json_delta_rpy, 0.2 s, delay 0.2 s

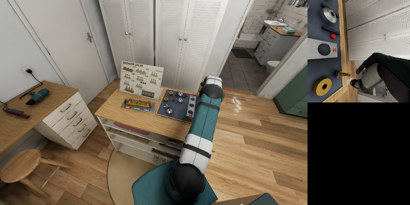R 568 -584 106, -14 -49 -86, 98 -19 -5, 11, tips 15 28 125, 16 65 125, 7 43 74. Base. Head -21 46. Camera -10 143 774, 66 -25 -71, -37 -93 -1

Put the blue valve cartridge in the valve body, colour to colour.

{"arm": {"position": {"x": 0.1, "y": -0.6, "z": -13.9}}}
